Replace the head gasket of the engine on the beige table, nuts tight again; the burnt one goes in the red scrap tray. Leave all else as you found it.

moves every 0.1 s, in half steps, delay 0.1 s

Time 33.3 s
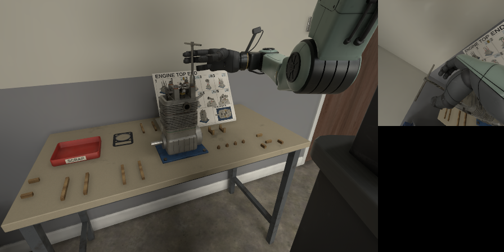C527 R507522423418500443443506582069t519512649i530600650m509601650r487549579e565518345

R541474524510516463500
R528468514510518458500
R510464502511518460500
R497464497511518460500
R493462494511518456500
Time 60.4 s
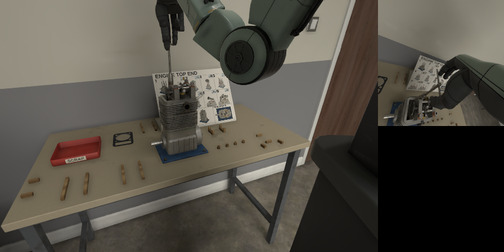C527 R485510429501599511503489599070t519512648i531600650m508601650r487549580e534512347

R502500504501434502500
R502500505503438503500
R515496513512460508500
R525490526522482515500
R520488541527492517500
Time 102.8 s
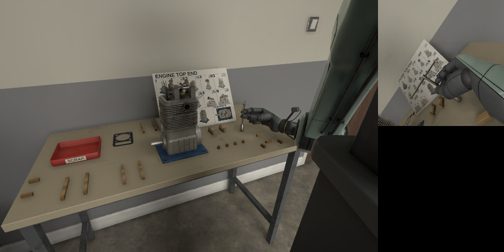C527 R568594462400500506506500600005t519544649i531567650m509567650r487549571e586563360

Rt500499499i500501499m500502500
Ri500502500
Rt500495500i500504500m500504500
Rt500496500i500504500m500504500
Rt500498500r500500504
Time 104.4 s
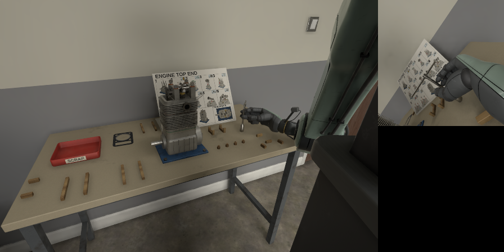C527 R568594462400500506506500600015t519539649i531573650m509573650r487548579e586563360

hold
hold
Rt500504500i500497500m500496500
Rt500505500i500496500m500495500
Rt500505500i500496500m500494500
Rt500505500i500496500m500494500
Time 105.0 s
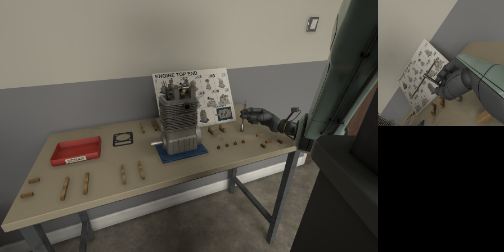C527 R568594462400500507507500600008t519542649i531570650m509569650r487548579e586563359

Rt500505500i500496500m500494500
Rt500500499i500495500m499500499
Rt500502499i500499500m499497499
Rt501507498i500499499m499495498r500500499
Rt501510498i499499499m500494498r500500496
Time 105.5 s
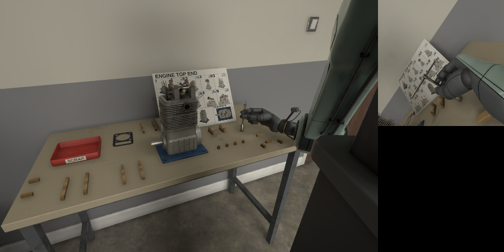C527 R568594462400500507507500600005t519543649i531566650m508567650r487548579e586563359

Rt501509498i499498499
Rr500500496
Rr500500497
Rr500500497
Rt500501500r500501497
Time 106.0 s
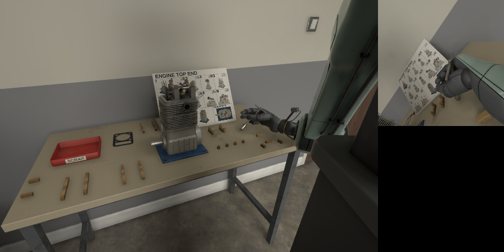C527 R568594462400500507507500600000t520550648i530565649m508563649r487548574e586563359

Rt500499500m500499500
Rr500501499
hold
Rt500501500r500500501
hold
hold
Rr500500501
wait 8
R500494500498500496500
R500486500495500493500
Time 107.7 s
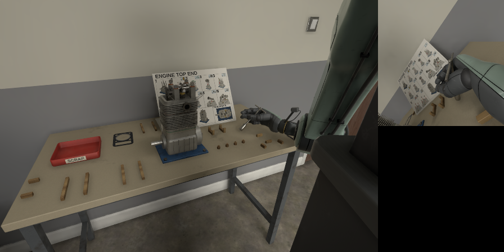C527 R568594462400500506506500600000t520549648i530565649m508562649r487549573e586563359

R500478500493500490500
R499474498490500487500
R497472499489500485500t500502499
R494476501488500483500m500499499r500500499
R492476501488498481500t500503499i500499500m500498499r500501498
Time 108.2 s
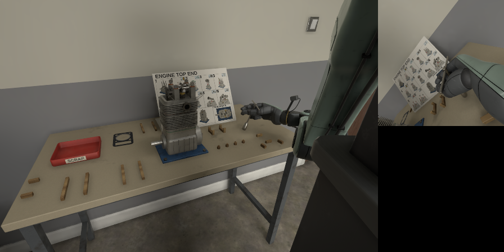C527 R567588462401512506507508599000t520550648i530565649m508562649r487549573e583566354

R491476500488498481500t500503499
R488478499487500480500r500501498
R488478499485500480500
R489478500486500482500r500500498
R491480500488498481500
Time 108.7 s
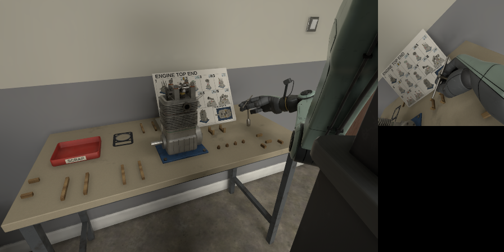C527 R565582462405531503509521597000t520550647i530565649m508562649r487551570e580567352

R491484500489498490500
R496490502488500499500
R498500501489498509500
R500506500490498517500
R502508499490500522500
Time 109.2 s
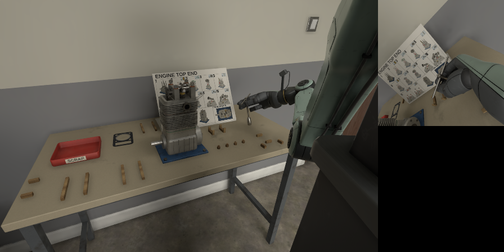C527 R563580461405533497508532595000t520550647i530565649m508562649r487550569e580566355

R503506501490500522500
R501506502492500517500
R500504500494500511500
hold
hold
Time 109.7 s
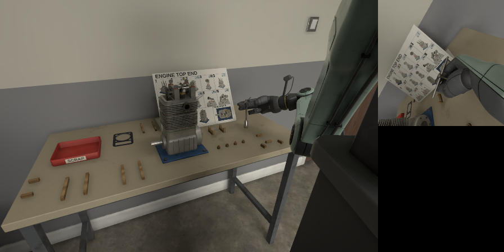C527 R563581462402517495503540592000t520550647i530565649m508562649r487550569e582565357

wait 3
R500500500
hold
hold
R501502497502496504500
R501502497502492505500
R501504497502488505500
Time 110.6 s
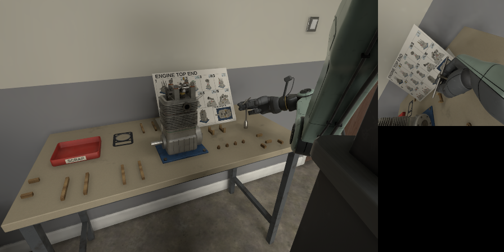C527 R563582461401515493500539592000t520550647i530565649m508562649r487550569e582565358

R502504495505486507500
R501506493505486507500
R502506495502490505500
R501508497502494504500
R502508499
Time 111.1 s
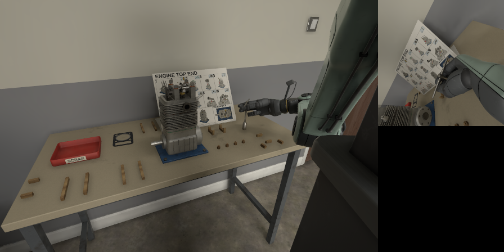C527 R563583459402509483487536593000t520550647i530565649m508562649r487550569e586561363

R500510500500498500500
R500512500
R500510500
R500510500
R500508500
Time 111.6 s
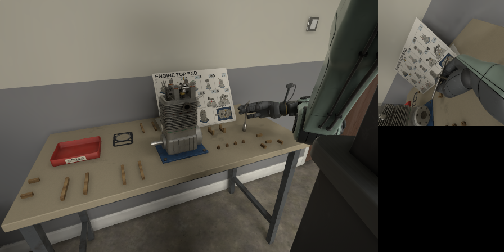C527 R564586459402509482486535592000t520550647i530565649m508562649r487550569e587560365

R500506500
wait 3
Rt499500500i501500500m500499500
Rr500500502
Rr500500503
Rt500501500r500499503
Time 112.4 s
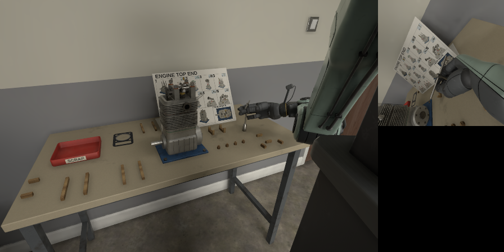C527 R564587459402509482486535592000t520549648i531565649m509562650r487550570e587560365

Ri499500500
hold
hold
R500504500505502502500
R501506502510506502500
R503508503512508503500r500500501
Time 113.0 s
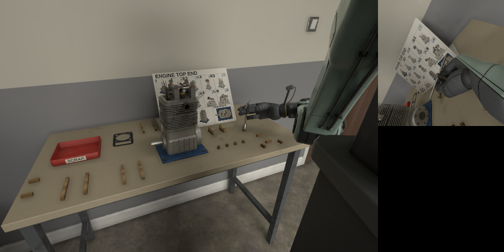C527 R564588460402509483487533594000t520549648i530565649m509562650r487549572e587560364

R504512505516510506500
R504514505518512507500
R504512505518512507500
R504512505518512505500
R504512505518512505500
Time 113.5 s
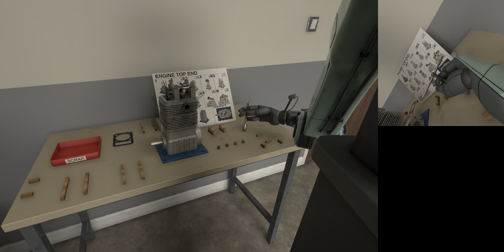C527 R565590461400506493494518598000t520549648i530565649m509562650r487550573e586562361

R502512504518512507500
R501512502518512505500
R500510500515510504500
R500506500511508504500
hold
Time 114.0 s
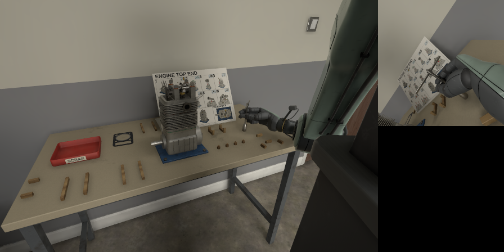C527 R566593463400500505505501600000t520549648i530565649m509562650r487550573e585563360

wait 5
Rt499500500m499500500
Rt499495500i501504500m500505500r500499503
Rt499490500i501509500m500511500r500499506
Rt500489501i501510501m500512501r500499506
Rt500492501
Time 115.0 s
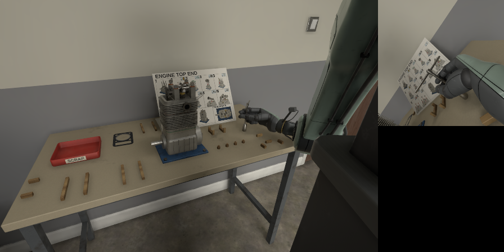C527 R565594463400500506506500600003t519545648i531569649m508567649r487549576e585563359

Rm500504500
hold
hold
R503500501
R505500502
R510500502
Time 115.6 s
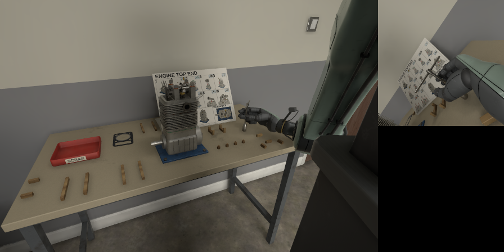C527 R566594463400500506506500600019t519537649i531575650m508575650r487548580e585563359

R516500502
R518498501
R518500501
R516500502
R514498503
